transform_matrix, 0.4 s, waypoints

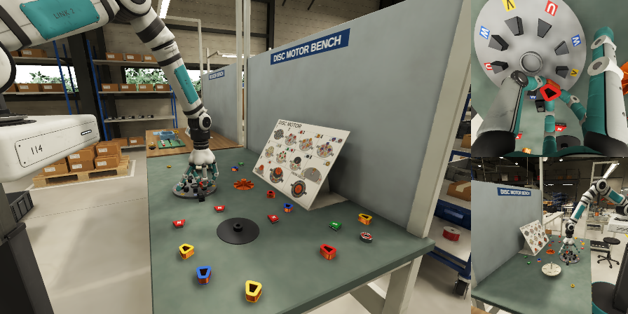R 460 348 42, 0 0 -100, 67 -74 0, 31, tips 0 -23 146, 100 -32 140, 14 19 146, -13 19 146, -100 -32 140. Base. Camera 441 -465 389, 18 94 -28, 98 -19 -1
matrix: 0.743 0.669 -0.002 0.460 0.669 -0.743 -0.002 0.348 -0.003 0.000 -1.000 0.042; gripper: 0.031; thumb: 0.000 -0.023 0.146; index: 0.100 -0.032 0.140; middle: 0.014 0.019 0.146; ring: -0.013 0.019 0.146; little: -0.100 -0.032 0.140
base: 0.000 0.000 0.000

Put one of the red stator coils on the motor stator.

matrix: 0.744 0.668 -0.003 0.460 0.668 -0.744 -0.001 0.348 -0.003 -0.001 -1.000 0.033; gripper: 0.016; thumb: 0.000 -0.012 0.140; middle: 0.009 0.010 0.141; ring: -0.008 0.010 0.141
